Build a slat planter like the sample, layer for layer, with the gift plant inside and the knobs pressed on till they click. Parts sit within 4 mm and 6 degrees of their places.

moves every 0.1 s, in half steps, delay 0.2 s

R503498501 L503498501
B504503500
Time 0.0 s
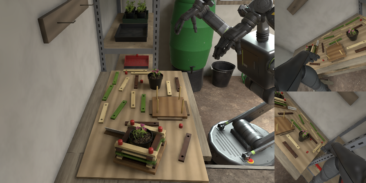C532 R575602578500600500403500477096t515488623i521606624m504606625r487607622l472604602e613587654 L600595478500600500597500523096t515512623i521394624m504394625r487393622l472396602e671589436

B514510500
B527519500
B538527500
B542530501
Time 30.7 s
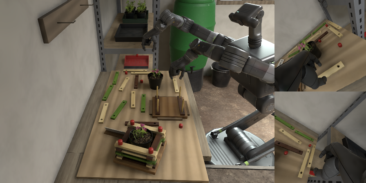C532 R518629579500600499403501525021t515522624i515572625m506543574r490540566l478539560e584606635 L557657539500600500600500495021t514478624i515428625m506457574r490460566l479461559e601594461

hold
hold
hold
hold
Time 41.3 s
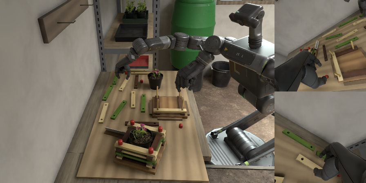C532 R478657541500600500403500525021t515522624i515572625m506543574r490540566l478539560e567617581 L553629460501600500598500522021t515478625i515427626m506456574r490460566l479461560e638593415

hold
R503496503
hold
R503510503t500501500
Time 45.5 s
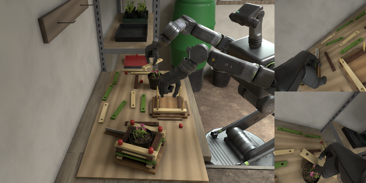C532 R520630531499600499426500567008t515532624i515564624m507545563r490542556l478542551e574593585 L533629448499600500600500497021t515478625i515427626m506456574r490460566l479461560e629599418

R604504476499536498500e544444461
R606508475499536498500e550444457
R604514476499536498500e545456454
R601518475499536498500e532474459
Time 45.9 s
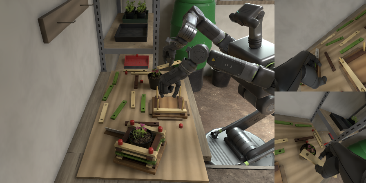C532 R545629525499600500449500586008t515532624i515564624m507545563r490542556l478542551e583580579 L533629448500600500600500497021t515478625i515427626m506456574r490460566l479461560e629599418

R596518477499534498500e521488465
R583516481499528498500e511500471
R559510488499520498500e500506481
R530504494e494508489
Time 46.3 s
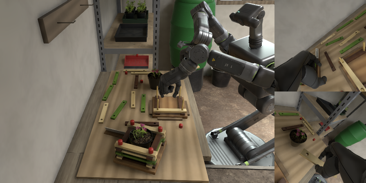C532 R566633520499600500472500596008t515532624i515564624m507545563r490542556l478542551e591572571 L533629448500600500600500497021t515478625i515427626m506456574r490460566l479461560e629599418

R509500501
hold
hold
hold
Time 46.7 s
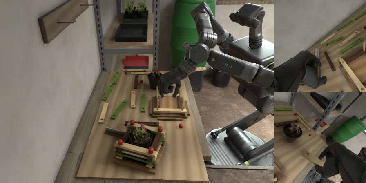C532 R571634519499600500478500598008t515532624i515564624m507545563r490542556l478542551e592573569 L533629448500600500600500497021t515478625i515427626m506456574r490460566l479461560e629599418

hold
R501498502 L503494503
hold
R501500502
hold
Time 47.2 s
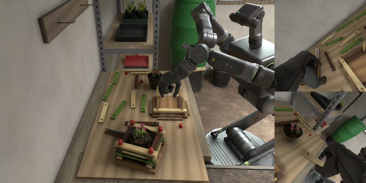C532 R571634519500600500478500598008t515532624i515564624m507545563r490542556l478542551e592573569 L533629448499600500600501497021t515478625i515427626m506456574r490460566l479461560e629599418

hold
hold
B504505496
B510514489
B518525481
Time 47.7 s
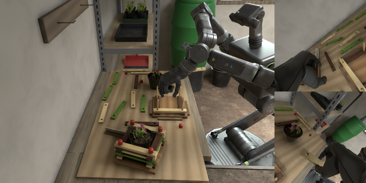C532 R571634519500600500478500598008t515532624i515564624m507545563r490542556l478542551e591573569 L533629448500600500600500497021t515478625i515427626m506456574r490460566l479461560e629599418

B526534474
B532541469
B536546465
B537548462
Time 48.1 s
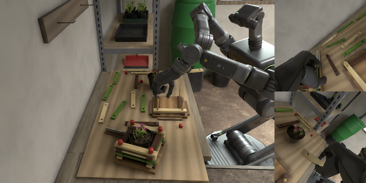C532 R565634514500600500483500599008t515532624i515564624m507545563r490542556l478542551e588573562 L524628446499600500600501492021t515478625i515427626m506456574r490460566l479461560e617599410

B537548462
B536546464
B533542467
B527535472
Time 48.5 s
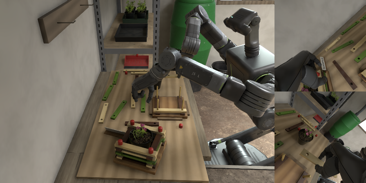C532 R551634503500600500494500600008t515532624i515564624m507545563r490542556l478542551e580573549 L502629439500600500598500481021t515478625i515427626m506456574r490460566l479461560e591599394

B520526479
B513517487
hold
L503496503500500500500
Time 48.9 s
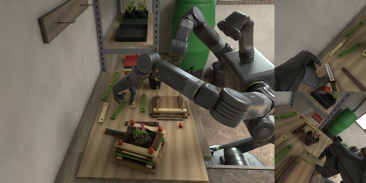C532 R539634496500600500503500600008t515532624i515564624m507545563r490542556l478542551e573573540 L485629437500600500596500472021t515478625i515427626m506456574r490460566l479461560e571598385

hold
hold
hold
hold
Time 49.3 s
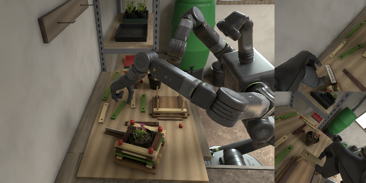C532 R539634496499600500504500600008t515532624i515564624m507545563r490542556l478542551e572573540 L485628438499600500596500472021t515478625i515427626m506456574r490460566l479461560e569598384

hold
hold
hold
hold
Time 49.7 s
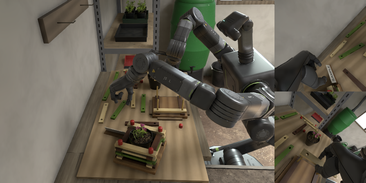C532 R539634495500600500504500600008t515532624i515564624m507545563r490542556l478542551e572573539 L484629437500600500596500472021t515478625i515427626m506456574r490460566l479461560e568599384

hold
R498522501499502498500
R494544502499504496500
R497544503
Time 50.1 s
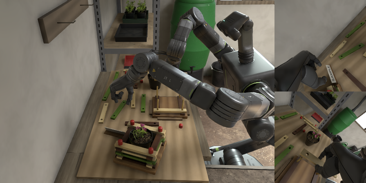C532 R539634496500600500504500600008t515532624i515564624m507545563r490542556l478542551e572573539 L484629437500600500596500472021t515478625i515427626m506456574r490460566l479461560e568599384

R499530503e481522500
R503520501e485518501
R503516501
hold
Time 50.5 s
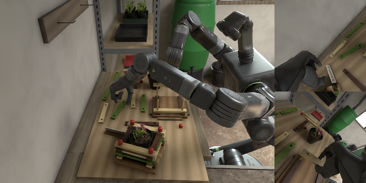C532 R538643496502600500505500600008t515532624i515564624m507545563r490542556l478542551e568578539 L484629438500600500596500472021t515478625i515427626m506456574r490460566l479461560e568599384

hold
R503498501
hold
R503502503
R503520503
R501542502
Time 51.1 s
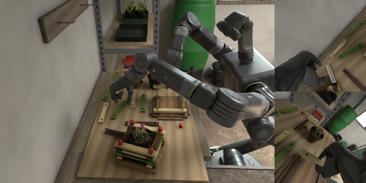C532 R538645496501600500506500600008t515532624i515564624m507545563r490542556l478542551e567579539 L484629438500600500596500472021t515478625i515427626m506456574r490460566l479461560e568599384

R501556502e474536499
R503560501e472540499
R503550501e474540499
R503536501e483528500
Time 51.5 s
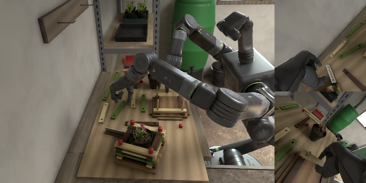C532 R538653496502600500505500600008t515532624i515564624m507545563r490542556l478542551e564583539 L484629437500600500596500472021t515478625i515427626m506456574r490460566l479461560e568599384

R503518501e489518500
hold
hold
hold
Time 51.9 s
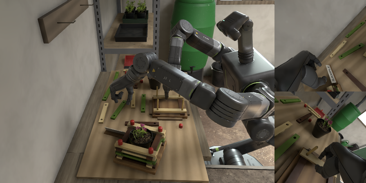C532 R538662496502600500505500600008t515532624i515564624m507545563r490542556l478542551e560589539 L484629438500600500596500472021t515478625i515427626m506456574r490460566l479461560e569598384

Rt501509497i502490497
Rt500503499i500497499
R501496504t500499500i500501500
Rt500499500i500501500
Rt500498500i500502500
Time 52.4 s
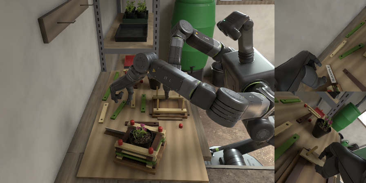C532 R538662495502600500505500600008t515531624i515564624m507545563r490542556l478542551e560589539 L484629437500600500596500472021t515478625i515427626m506456574r490460566l479461560e569598384

Rt500498500i500502500
R503496501t500494500i500504500m500499502r500499501l500499501
R503490501t500494500i500504500m500499505r501497503
R503466501t500495501i500503501m500498507r500499506l500499503e511482496
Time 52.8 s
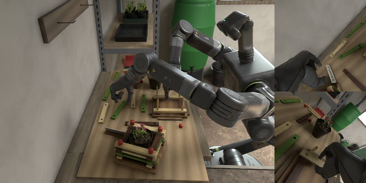C532 R538661496502600500505500600012t515529624i515567625m507545563r490542556l478542551e560589540 L484629437500600500596500472021t515478625i515427626m506456574r490460566l479461560e569598384

R501440502t500497501i500502501m500499507r500500505l501498506e524462496
R494418508500494500500m500500506r500499503e534450499
R483408519500488500500m500500502r500500502l500500503e531456510
R462430541500474500500m500501502r500500502l500500502
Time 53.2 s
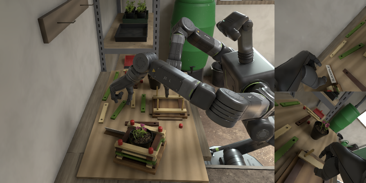C532 R538655496501600500505500600020t515523624i515571625m507543570r490540562l478540555e563584539 L484629438500600500596500472021t515478625i515427626m506456574r490460566l479461560e568599384

R438462560500462500500r500500502 L502500506
R427494570500454500500r500500502 L509510526500498500500
R425512571501454502500r500500502l501500501 L522520550500494500500
R425518571501452502500 L530530568500492500500
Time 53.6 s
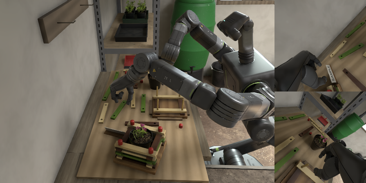C532 R529641503502600500487501599021t514522625i515572626m507544573r490540564l478539559e567578547 L484629438500600500596500472021t515478625i515427626m506456574r490460566l479461560e568599384

R426520573501452502500e500520566 L537536580500490500500e486490526
R426520573499452503500e504520566 L537540587500490500500e482488534
R425520571499452503500e499534570 L537538587500490500500e479490543
R425522571499452503500e500544572 L537540587500490500500
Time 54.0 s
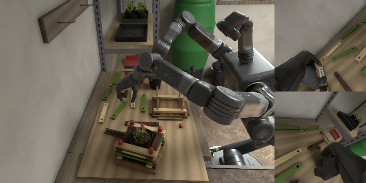C532 R513644518502600501454500589021t515522625i515572626m507544574r490540566l479539560e566582561 L489635451500600500597500477021t515478625i515427626m506456574r490460566l479461560e566598387

R425522571499452503500 L536540585500490500500
R425520571501452502500 L538540584500490500500
R427520568499452503500 L538538584500490500500
R425520569499452503500 L538540584500490500500e474496571
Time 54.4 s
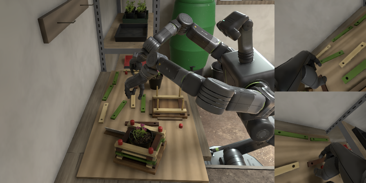C532 R496648533502600500426501567021t515522625i515572626m507544574r490540566l479539560e567590576 L497644470500600500599500484021t515478625i515427626m506456574r490460566l479461560e562595397

R425520569499452503500 L535538581500490500500e477496574
R423520570499452503500 L531532570500492500500
R428520568499454503500 L523526553500494500500
R437516556499460503500 L514514529
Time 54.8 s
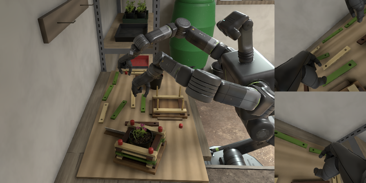C532 R479653548501600501407501537021t515522625i515572626m507544574r490540566l479539560e567599585 L504653488500600500600500492021t515478625i515427626m506456574r490460566l479461560e556594411

R450512543499468503500
R471506521499482503500
hold
hold
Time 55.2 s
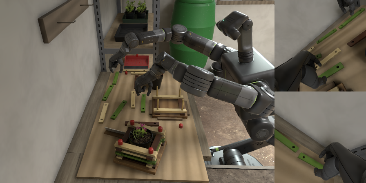C532 R465657561501600500400501508021t515522625i515572626m507544574r490540566l479539560e564608586 L507657496500600499600500494021t515478625i515427626m506456574r490460566l479461560e554595418

R504498499501500502500
hold
hold
hold
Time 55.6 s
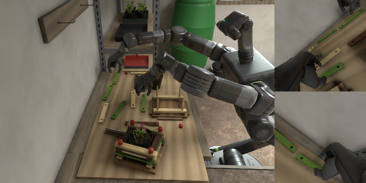C532 R464657562500600500400500506021t515522625i515572626m507544574r490540566l479539560e564609586 L507657495500600500600500494021t515478625i515427626m506456574r490460566l479461560e554595418

hold
R502496495 L501498497
R502494493 L501498496
hold
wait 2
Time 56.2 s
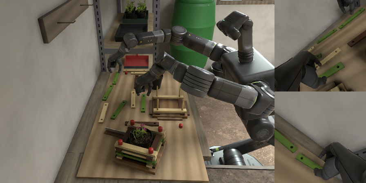C532 R464657562500600500400500506021t515522625i515572626m507544574r490540566l479539560e564609586 L507657495500600500600500494021t515478625i515427626m506456574r490460566l479461560e554595418

L501524497t500498500i500503500
L501548497501498497500
L502554499e489522506
L502542499e492518507
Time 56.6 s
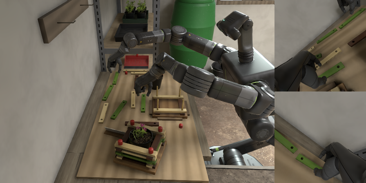C532 R464657561500600500400500506021t515522625i515572626m507544574r490540566l479539560e564609586 L507659495500600500600500494020t515477625i515428626m506456574r490460566l479461560e554596418

L504522499
hold
hold
hold
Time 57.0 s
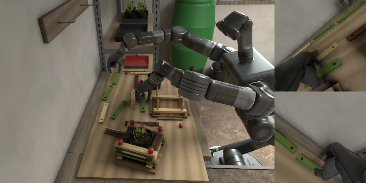C532 R464657561500600500400500506021t515522625i515572626m507544574r490540566l479539560e564609586 L507668495501600500600499495018t515476625i515431626m506456574r490460566l479461560e552600419

L501500497t500497500i500505500
L501498497t500495500i500506500
L504496499t500495500i500507500
L504498499t500495500i501508499
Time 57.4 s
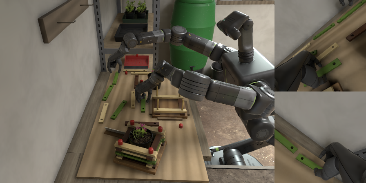C532 R464657561500600500400500506021t515522625i515572626m507544574r490540566l479539560e564609585 L507668495500600500600500495017t515475625i515430626m506456574r490460566l479461560e552600419

L504500499t500495500i501508500
Lt500499499i500504499
L503502497t501493498i501509497m500500499r500500499l500500499
Lt501486496i502515495m500500497r500500497l501500497
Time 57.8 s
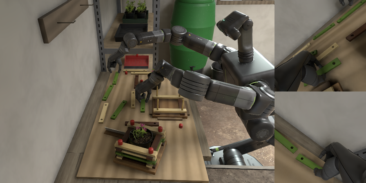C532 R464657561500600500400500506021t515522625i515572626m507544574r490540566l479539560e564609586 L507668495501600500600499495009t515470625i515436626m506456574r490460566l479461560e552600419

Lt502483495i503517494
Lm500500497r500500497l501499497
Lt502483495i503518494m500500497r500500497l501499497
Lm500500497r500500497
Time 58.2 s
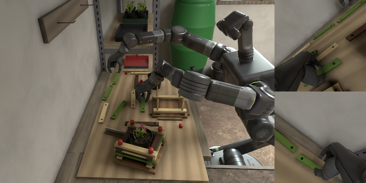C532 R464657561500600500400500506021t515522625i515572626m507544574r490540566l479539560e564609586 L507668495501600500600499495008t515469624i515438626m506456572r490460563l479461557e552600418

Lm500500497r500500497l500500498
L504496499
L509470495m500500497r500499497l500500498
L516436490
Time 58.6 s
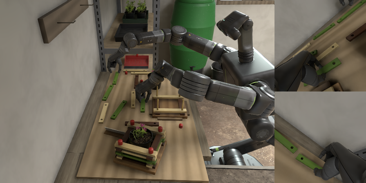C532 R464657561500600500400500506021t515522625i515572626m507544574r490540566l479539560e564609586 L507668495501600500600499495008t515469624i515438626m506456569r490460560l479460554e552600418

L533412480m500500497l500499498e525454476
L550406467e535446462
L559408462m500500497r499499499l500499499
L557410463
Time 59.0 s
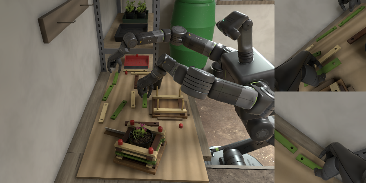C532 R464657561500600500400500506021t515522625i515572626m507544574r490540566l479539560e564609586 L509659494501600500600499495008t515469624i515438626m506456566r491459557l479460552e555594415

L552420467
L542438475m500499500r500498499l500499500
L523464486
hold
